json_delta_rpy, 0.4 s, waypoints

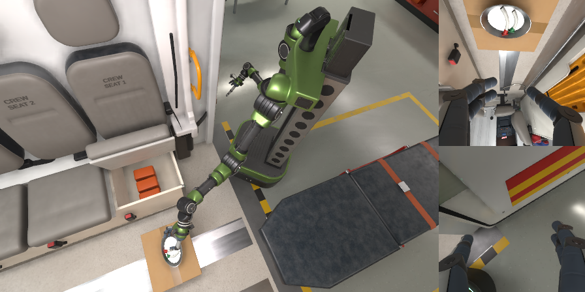R 438 -340 377, 51 14 -85, 15 -99 -8, 126, tips 0 -75 146, 12 74 147, -12 74 147. L 291 913 539, 33 54 -77, -74 66 15, 49, tips 0 34 146, 12 -33 147, -12 -33 147. Camera 99 941 1774, 13 -46 -88, -92 -39 7

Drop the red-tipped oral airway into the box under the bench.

{"right": {"position": {"x": -0.1, "y": 0.1, "z": -109.5}}, "left": {"position": {"x": -0.1, "y": 0.3, "z": -109.0}, "thumb": {"thumb_x": 0.0, "thumb_y": 0.2, "thumb_z": -0.2}, "index": {"index_x": 0.0, "index_y": -0.2, "index_z": -0.1}, "middle": {"middle_x": 0.0, "middle_y": -0.2, "middle_z": -0.1}}}
